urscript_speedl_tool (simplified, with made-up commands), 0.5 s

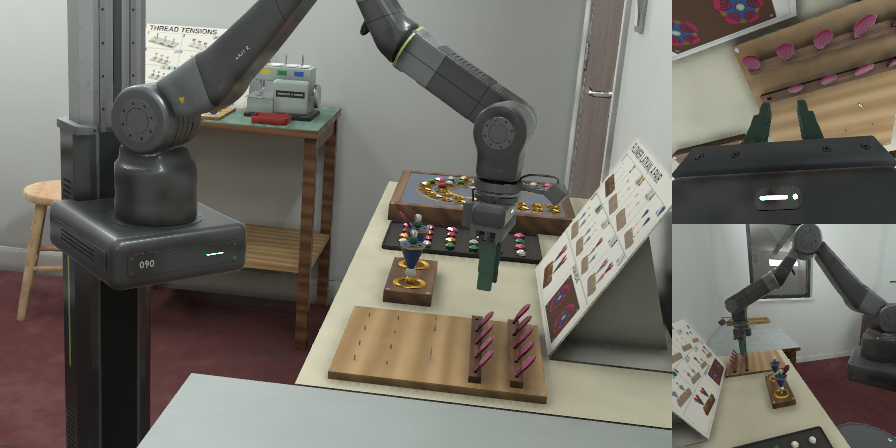R 251 450 1354, -1 100 1, -35 0 -94, 33. Base. Camera 538, 2 27 96, 100 -6 0

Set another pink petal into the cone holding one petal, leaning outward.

speedl(in_tool([0.026, 0.029, 0.044, 0.00, 0.00, -0.33]), a=5)
rq_move(179)
set_base([0.000, 0.000, 0.000])
